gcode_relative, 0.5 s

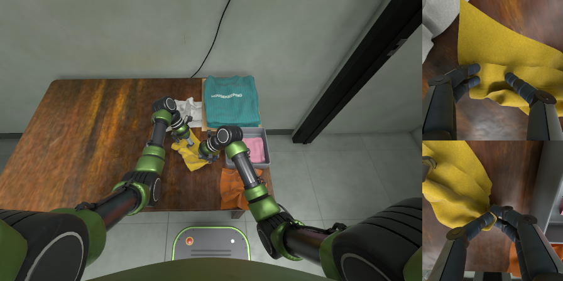R 470 9 49, 9 2 -100, 12 -99 -1, 0, tips 0 -7 146, 12 5 147, -12 4 148. L 567 137 24, 1 2 -100, -58 -81 -3, 40, tips 0 29 145, 12 -28 146, -12 -28 146. Base. Head 0 60. Camera 100 0 859, 50 0 -87, 0 -100 0

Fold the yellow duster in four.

T2 G91 G1 X-0.9 Y-0.5 Z-3.7 A0.0 B0.0 C0.0 S35.1
T2 M100 (thumb) 0.0 -3.9 -0.1
T2 M100 (index) 0.0 4.2 0.0
T2 M100 (middle) 0.0 3.8 -0.2
